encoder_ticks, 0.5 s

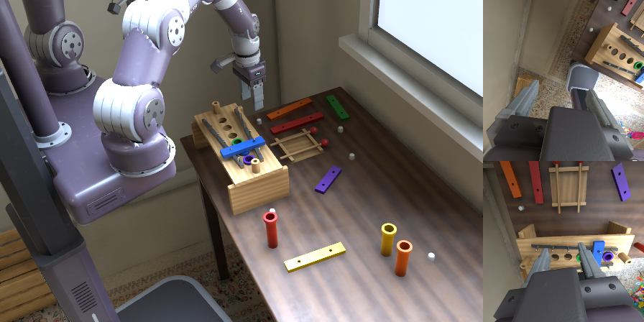R joints -27 50 18 75 0 37 34, 483 31 927, 0 0 -100, -11 -99 0, 56. L joints 24 7 23 116 0 34 -24, 346 314 1063, 0 0 -100, 0 -100 0, 94. Torso joints 790. Base. Camera -196 -965 1743, 40 64 -65, 80 -60 -10
1736,2617,2252,2900,2047,2471,2431,56,2316,2129,2314,3367,2050,2429,1779,94,790,0,0,2048

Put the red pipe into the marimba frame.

1842,2452,2375,3132,2046,2279,2303,56,2315,2129,2314,3367,2050,2429,1779,94,790,0,0,2048
